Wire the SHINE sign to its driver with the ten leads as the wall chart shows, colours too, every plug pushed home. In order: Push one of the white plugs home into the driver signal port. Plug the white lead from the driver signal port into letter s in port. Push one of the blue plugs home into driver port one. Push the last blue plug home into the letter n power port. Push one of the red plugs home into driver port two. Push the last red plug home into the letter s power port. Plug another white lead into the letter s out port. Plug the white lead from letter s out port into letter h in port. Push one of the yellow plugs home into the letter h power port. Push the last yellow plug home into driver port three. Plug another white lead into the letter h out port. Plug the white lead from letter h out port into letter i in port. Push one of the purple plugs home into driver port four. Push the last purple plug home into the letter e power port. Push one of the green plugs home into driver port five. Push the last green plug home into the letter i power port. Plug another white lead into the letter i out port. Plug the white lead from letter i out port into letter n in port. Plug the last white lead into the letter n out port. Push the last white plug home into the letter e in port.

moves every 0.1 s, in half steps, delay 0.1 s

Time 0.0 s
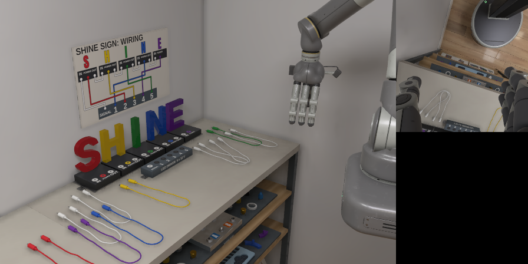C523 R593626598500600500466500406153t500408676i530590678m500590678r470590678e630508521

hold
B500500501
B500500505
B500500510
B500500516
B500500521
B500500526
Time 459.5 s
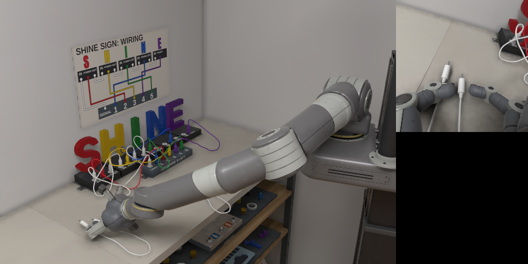C523 R423694533435557551551482585022t500477657i530625657m500522660r470622659e546604467

Rt500504501m500495500
R500506503m500495500
Rt500504501m500495500
Rm500495500
Rt500504500m500495500
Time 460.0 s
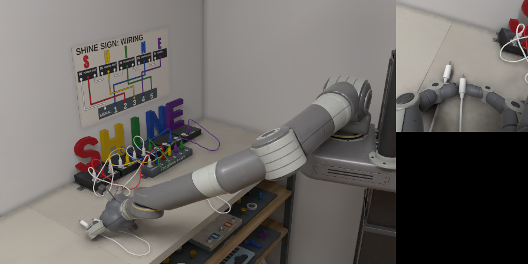C523 R422694533435557550550483585011t500481658i530625657m500515660r470621660e546604467

Rt500504500m500495500
Rt500504500m500495500
Rt500504500m500495500
Rt500504498i500499501m500493496
Rt500514491i500495505m500478485r500499500
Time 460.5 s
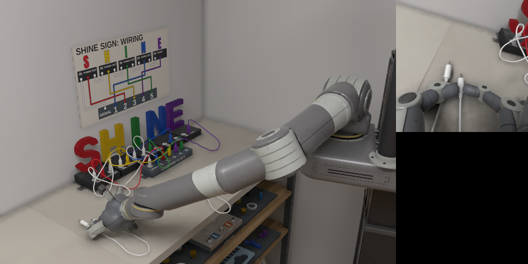C523 R422694533435557551551482584005t500483659i530625657m500511662r470621660e546604467

Rt500522484i500493506m500466472r500496503
Rt500525482i500492506m500462468r500493505
Ri500491507r500494504
Rt500526481i500494505m500462467r500496503
Ri500497502m500462467r500497502
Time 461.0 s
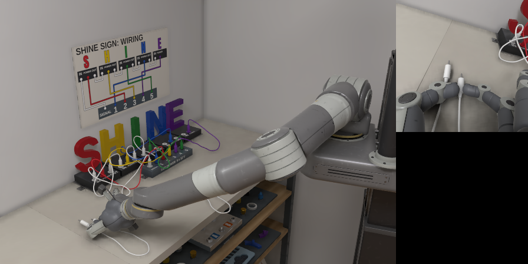C523 R423694533436557551551481584005t500483659i530610669m500511662r470611668e546604467

Ri500498501r500497502
hold
Rt500527480i500509493m500461466r500506496
Ri500516487r500514488
Ri500517486r500516487
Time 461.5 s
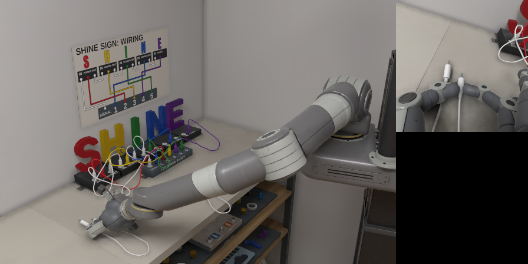C523 R423694533436556552551481584005t500484659i530615664m500511662r470613667e546605467

Rt500526480i500511491r500516486
Rr500507494
Rr500499501
Rr500495505
hold
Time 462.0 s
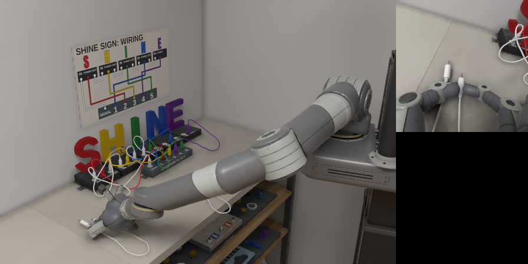C523 R423694533435556551551482584005t500484659i530627655m500511662r470623658e546604467

hold
hold
R500478503
R501446507500502500500
R505410520497508497500
R510390534493518493500
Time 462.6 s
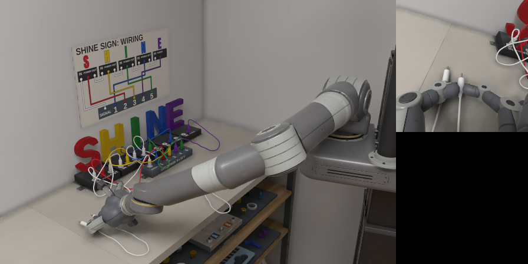C523 R423687534436557552552482584004t500484660i530626655m500511662r470621660e546594467

R510388553485532487500e468370548
R514396566480544481500
R515404579474552478500
R516416586468556477500
R520424596464562481500
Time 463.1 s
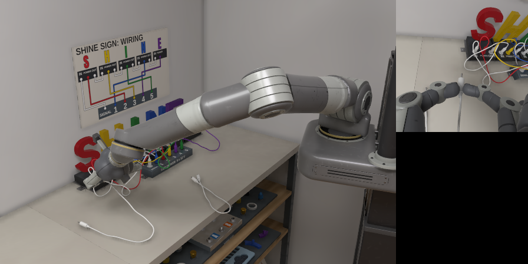C523 R427659551466574558577486563004t500484660i530626655m500511662r470621660e534565486

R522432604460564485500
R525442610457564488500
R526450614455564492500
R527460616455564498500
R530466616455564504500
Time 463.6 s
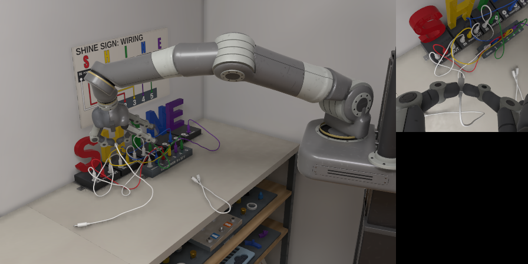C523 R434643580504594533599491513004t500484660i530626655m500511662r470621660e520559523

R533474619454564509500
R534480623455566514500
R537488626457566521500e507496626
R537498626459566526500
R540508624465564530500
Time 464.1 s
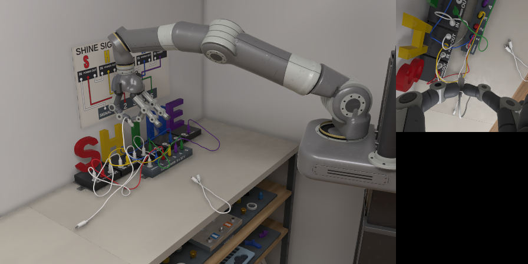C523 R443638612498599490589497455004t500484660i530626655m500511662r470621660e520557558

R541518622467560532500
R540530618473558536500
R537542615479556536500
R535558604484548530500
R532576595489538526500
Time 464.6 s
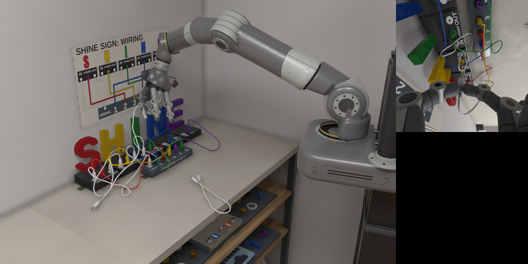C523 R452645643459588476553501415004t500484660i530626655m500511662r470621660e526556579

R525594578495524518500
R519606559500512508500
R511596536
R505574517
R504552499e490532501
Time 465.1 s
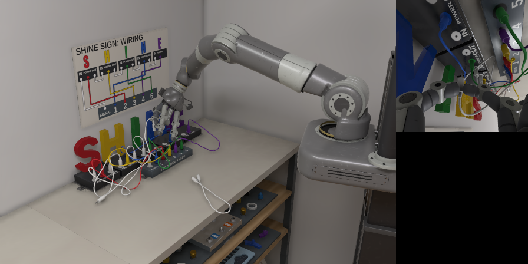C523 R457670660447582479539502408004t500484660i530626655m500511662r470621660e527571592

R508540488e489516491
R506528483
R508516488
R505508493
hold
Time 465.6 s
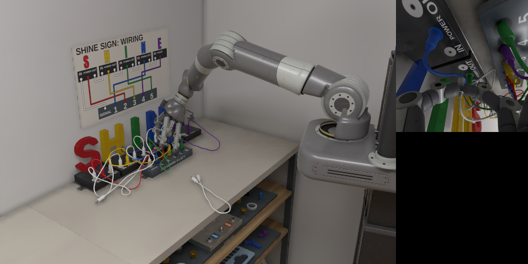C523 R459678657446582480539503408004t500484660i530626655m500511662r470621660e526573590

hold
hold
R503482500
R501464499
R503446497
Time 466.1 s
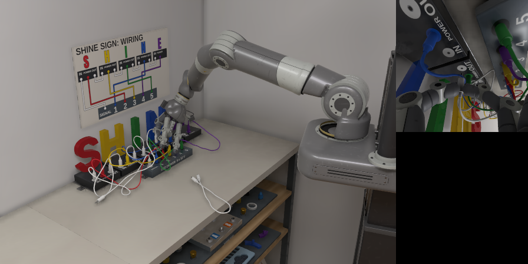C523 R459676657446582480539503408004t500484660i530626655m500511662r470621660e526570589

R506442495
R513472491499498499500
R518514487496498498500
R512546492
R506560497
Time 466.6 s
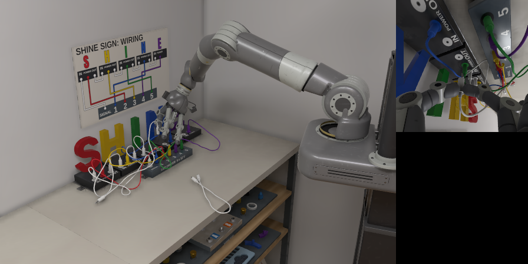C523 R462670655447582479539502408004t500484660i530626655m500511662r470621660e527566588

R503552497
R500536500
R493518507
R485506511
R482500513
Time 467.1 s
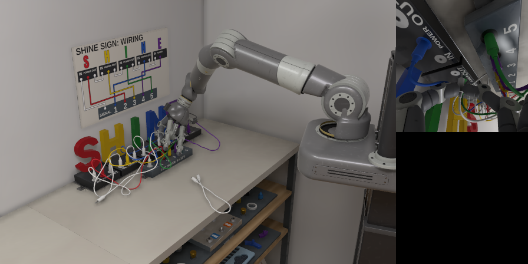C523 R461681655447582478540501408004t500484660i530626655m500511662r470621660e526573591

R482500513
R488500508
hold
R501500499
R504500496
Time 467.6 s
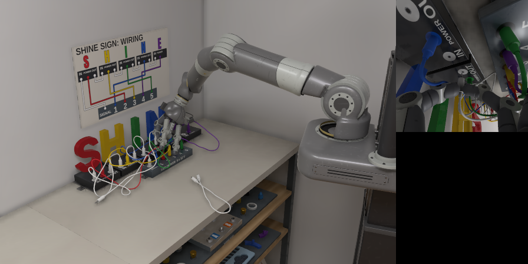C523 R458681657447582478540501408004t500484660i530627655m500511662r470621660e526575592

R503500497
hold
hold
hold
R499500499501500501500
R497502500
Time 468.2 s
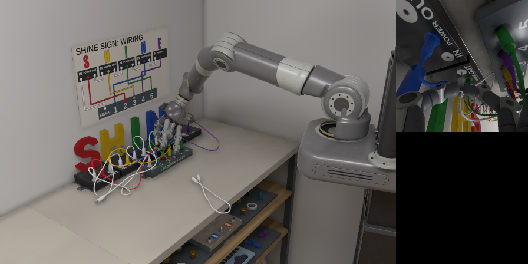C523 R459681657447582478540502408004t500484660i530627655m500511662r470621660e526574592

R497506500501502501500
R500510500
R501512499
R500512500
R499512501
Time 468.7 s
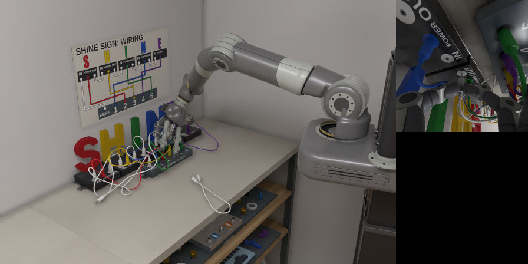C523 R458682657446582479539502408004t500484660i530627655m500511662r470621660e526575592

R500514500
R500516500
R500518500
R501520501
R501520501
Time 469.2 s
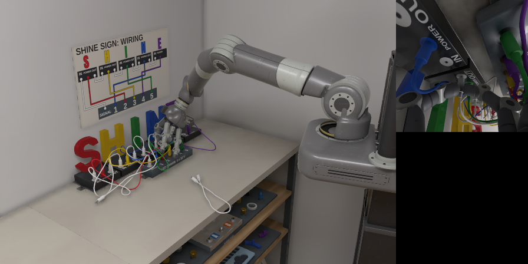C523 R458684657446582479539502408004t500484660i530627655m500511662r470622660e526577592

R500518500
hold
R500510500
R500508500
hold
hold
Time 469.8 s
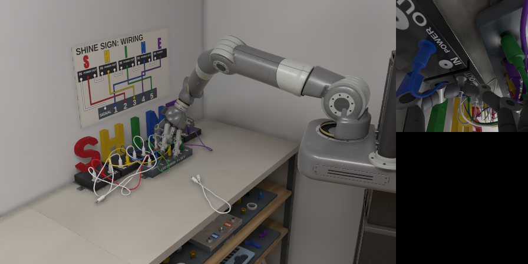C523 R458685657446582479539502408004t500484660i530627655m500511662r470622660e526577592

R500506500t500496499i500497503m500497495r500503497
R500504500t500490499i500496503m500513497r500504496
Rt500489499i500496503m500516497r500504496
R500498503t500491498i500498501
Rt500498499i500497502m500504501r500501500
R501494501t500501500i500498502m500498501r500499501
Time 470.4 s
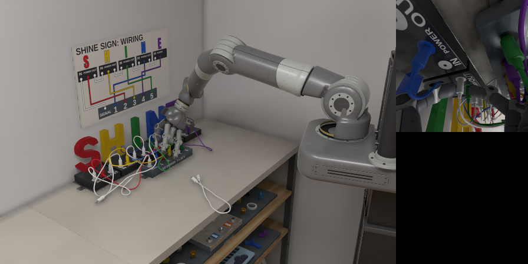C523 R459685657446582479539502408028t500474658i530625656m500525659r470626655e526577592

R509474498i500499501e499480490
R520444492i500498502e500456479
R529414482501498499500t500501500i500501500r500502498
R531394472501490499500t500501500
R523386460500464494500
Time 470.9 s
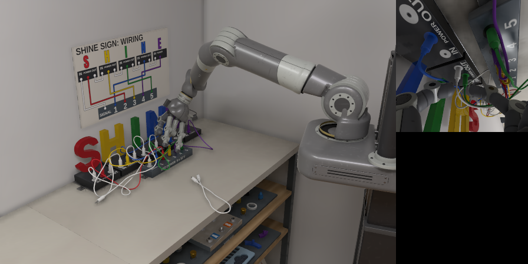C523 R463671654446582480540504408024t500475658i530624657m500522660r470622659e527562586

R515390451503438489500
R501406445506420486500
R492420437508410485500
R483434434510408488500
R479446432512408489500
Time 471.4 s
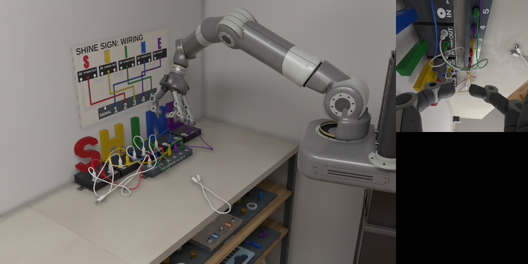C523 R465645639476588459588502452023t500476658i530624657m500522660r470623659e531555586

R476458430513408491500
R474468429514408495500
R471478429514408498500
R469482431514408501500
R466488431514410503500
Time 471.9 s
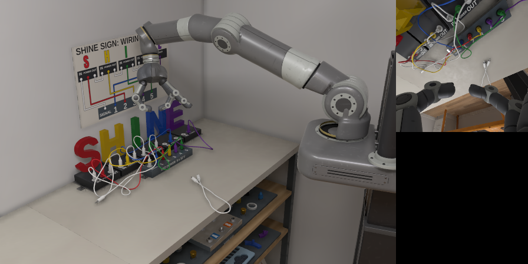C523 R459635620514594469593499537023t500476658i530624657m500522660r470623659e525558577

R465492432514410506500
R462498435512410510500
R460504436511410512500
R460510436509412513500
R460516436508412515500
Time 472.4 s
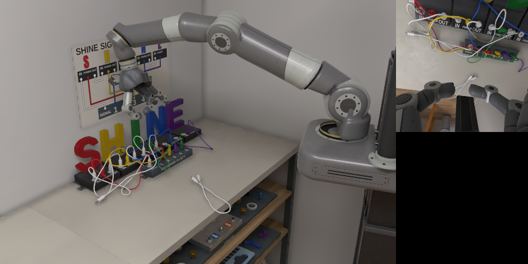C523 R449635603520598497532496595023t500476658i530624657m500522660r470623659e523551559

R459522437504410516500
R458526439501410516500
R457534441496412517500
R456544443494412517500
R453556445492412515500
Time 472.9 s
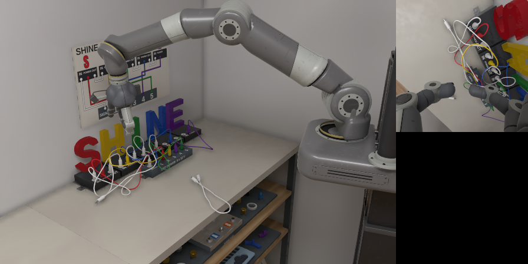C523 R437643586502600508448494586023t500476658i530624657m500522660r470623659e526544552

R449568447491414514500
R446584452490418512500
R445598461488428511500
R452608474490454507500
R457610485494482503500
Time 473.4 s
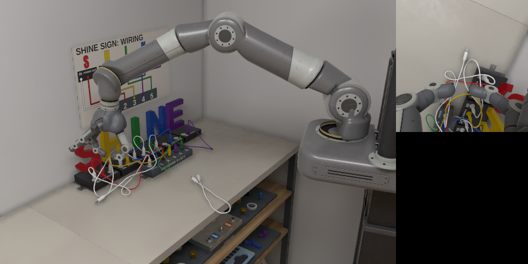C523 R423665572490599496404491527023t500476658i530624657m500522660r470623659e518560559

R469592493497496503500
R483564499
R493530504
R498510504
hold
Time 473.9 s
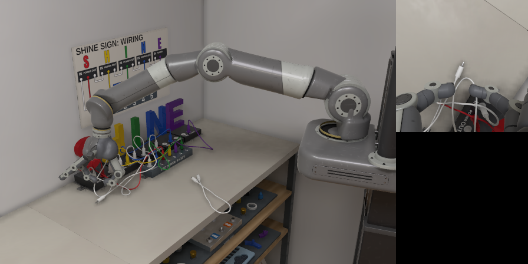C523 R417682570489599493403491522023t500476658i530624657m500522660r470623659e514575560

hold
R499520490500508500500
R497540481500514500500
R498550480500512500500
R498542489501510501500
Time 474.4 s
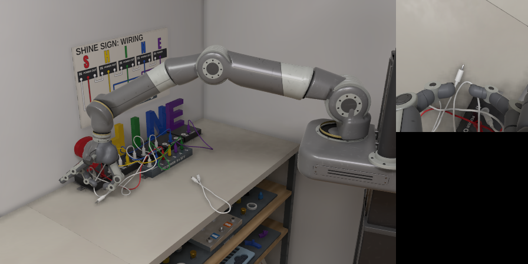C523 R416688568489599494405491529023t500476658i530624657m500522660r470623659e513579558

R499534493
R499526496500502500500
R501518499
R500510500
hold
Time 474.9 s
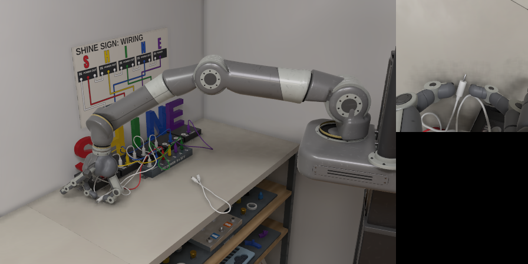C523 R416696566489599495406491532023t500476658i530624657m500522660r470623659e512583557

hold
hold
Rt500505500m500496500r500502498
hold
Rm500496500
Rt500504500m500496500
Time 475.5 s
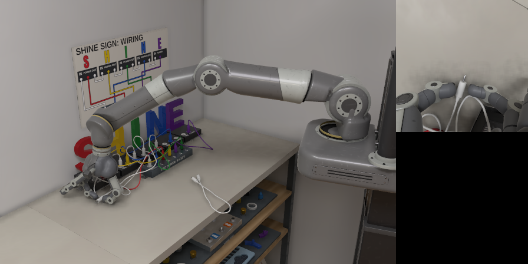C523 R416696566488599495406491532016t500480658i530624657m500519660r470622659e512583557

Rm500496500
Rt500503500m500496501
Rt500504500m500496501
Rm500500501
Rt500501499m500497498
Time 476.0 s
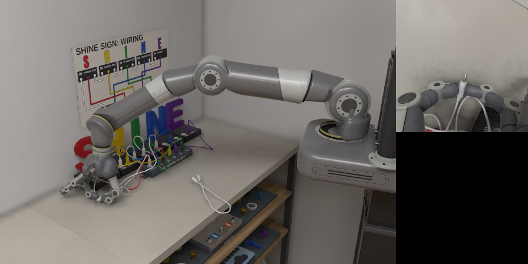C523 R416696566488599495406491532008t500483659i530624657m500515661r470622659e512583557

Rt500504497i500497503m500490494r500499500
Rt500507494i500493506m500484490r500496504
Rt500507495i500491507m500487492r500493505
Rt500509495i500491507m500485492r500494504
R500502500i500494504r500493505
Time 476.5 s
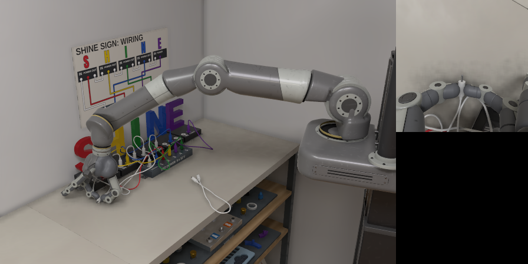C523 R416696566488599495406491532005t500484657i530615666m500513659r470615665e512583557

Rt500510495i500497502m500484491r500492505
Rr500492505
Ri500502499r500492505
Rr500492505
hold
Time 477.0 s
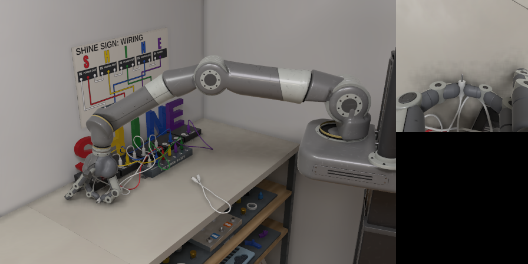C523 R416696566488599495406491532005t500485657i530607671m500513660r470605671e512583557

hold
hold
hold
hold
R514486495
R532470490499504499500
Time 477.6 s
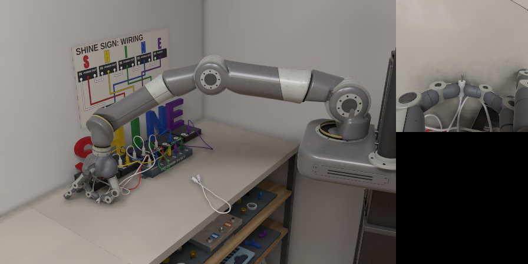C523 R417695566488599495406490532005t500485658i530609670m500513660r470602674e512580557

R552462488500512500500
R569464486500522500500
R580472489499532499500
R587482494499538499500t500511494i500499500m500483490
R592496500500542497500
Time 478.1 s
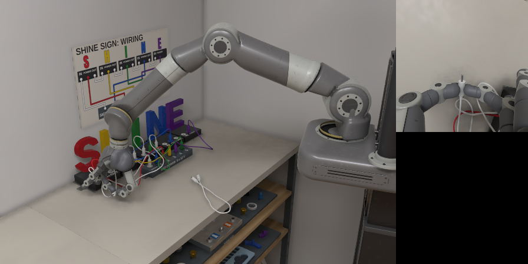C523 R436687563486599498416490553005t500485658i530608670m500513660r470600675e520555553

R589506503500544497500
R585520507500542497500i500495503m500482490
R577534511500538500500i500493504
R555538512500524500500
R531534513
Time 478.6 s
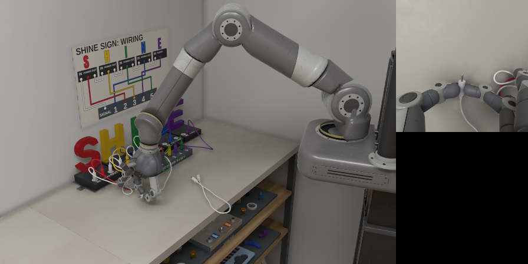C523 R456692565486599502439490579005t500485658i530602673m500513660r470600675e525546549

R512520508500502497500i500497501
hold
Ri500497501
R501502499i500496502
hold
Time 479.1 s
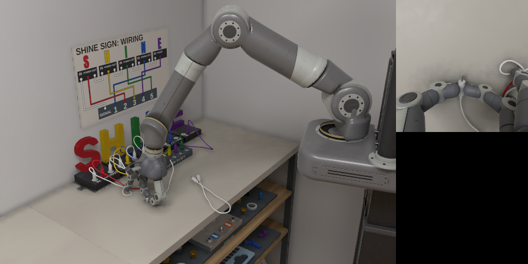C523 R459695567487599503440490580005t500485658i530598675m500513660r470601674e524547549

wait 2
Rt500510494i500500499m500484490r500501499
Rt500503497i500511494m500493495r500509494
Rt500495499i500521487m500504498r500519487
Rt500492500i500521487m500509500r500520486
Rt500491501i500516489m500511501r500515488
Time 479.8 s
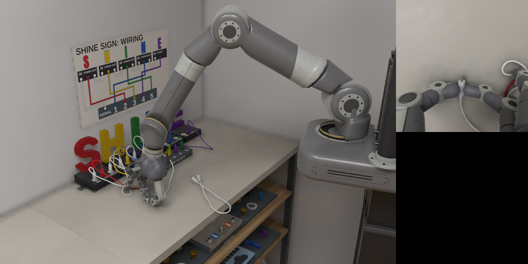C523 R459696566488599503440490580007t500483657i530610668m500513659r470614666e524547549

Rt500494500i500511491m500507501
Rt500497500
hold
hold
Rr500501500
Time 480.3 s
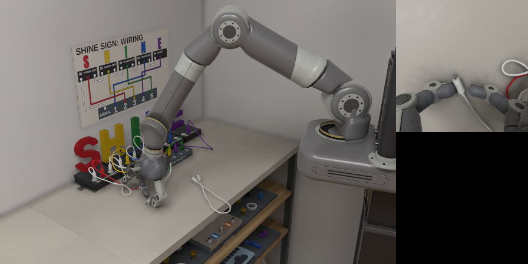C523 R459696566488599503440490580023t500476658i530624657m500522660r470624657e524547549

R500498500
hold
R501484501499498501500
R507458505498498504500
R512448508495498507500
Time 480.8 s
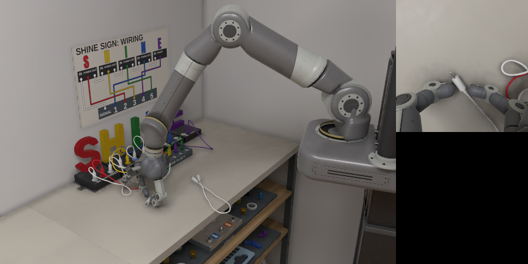C523 R459693567487599502440490579023t500475658i530624657m500522660r470625657e526543550

R515464508492498512500e532462535
R514482509488496516500e531472555
R512486510488496516500e533478575
R512484510488496516500e540482588
R515486508486496518500e542488594
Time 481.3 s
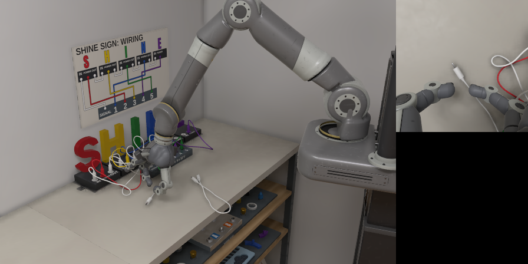C523 R462685569474596493439489578023t500475658i530624657m500522660r470625657e535535566

R514486509488496519500e548494600
R514486509488496519500
R514486509486496518500
R512488508486496518500
R510494505486496518500
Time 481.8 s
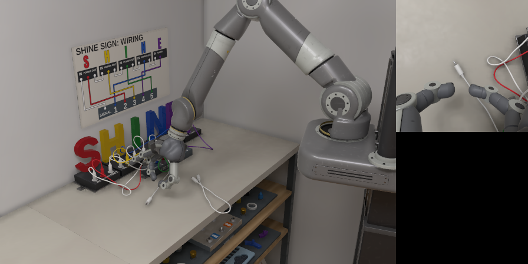C523 R465681570460590483438487577023t500476658i530624657m500522660r470625657e546536588

R510498505485496519500
R508498506486494521500
R510498508486494521500
R508498506485494519500
R510498505485494519500
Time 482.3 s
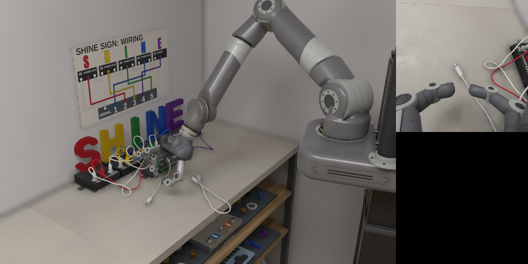C523 R468679572445578470437484576023t500476658i530624657m500522660r470625657e567553620

R510500505485496519500
R506504503483494523500
R501508499480492526500
R499506499483494523500
hold
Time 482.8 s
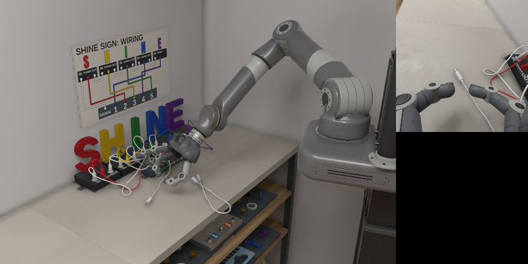C523 R469680572433560456435483574023t500476658i530624657m500522660r470625657e588581637

R500502497
hold
hold
hold
hold
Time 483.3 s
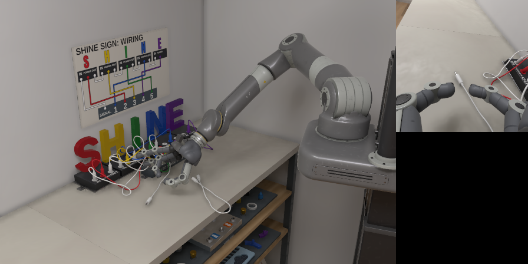C523 R469680572432557454435482574023t500476658i530624657m500522660r470625657e590583638

R483512491500480500500
R470524484499462501500
R465534483500456500500
R470536482500458500500
R471536483500462500500
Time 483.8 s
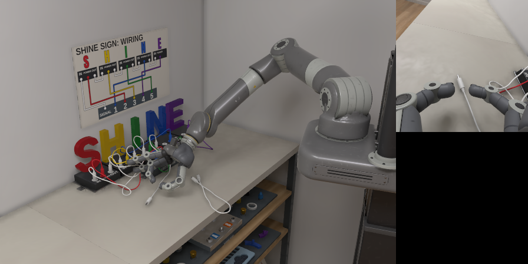C523 R463685568446556437418482554023t500476658i530625657m500522660r470625657e576590635

R477538486500470500500
R485534492500480500500
R493526495500488500500
R497518497
R497512497
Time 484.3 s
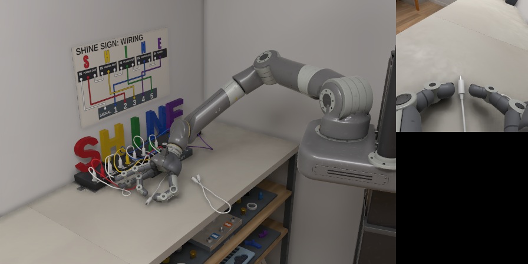C523 R459694565461556427408482535023t500476658i530625657m500522660r470625657e565599631

R499506501
hold
R500506500501500501500t500501500
hold
hold
